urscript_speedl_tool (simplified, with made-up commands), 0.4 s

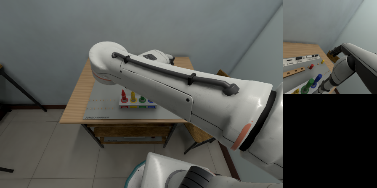R 58 380 411, 19 94 29, 75 -32 58, 136, tips 22 -15 175, 34 149 177, 9 149 178, -14 57 94, -30 55 85. Camera 1435, 0 77 63, 100 0 0

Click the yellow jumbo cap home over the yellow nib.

speedl(in_tool([0.002, 0.025, -0.017, 0.00, 0.00, 0.00]), a=5)
rq_move(27)
set_thumb([-0.001, 0.039, 0.001])
set_index([0.000, -0.033, 0.001])
set_middle([0.000, -0.026, 0.000])
set_ring([0.000, 0.000, 0.000])
set_little([0.000, 0.000, 0.000])
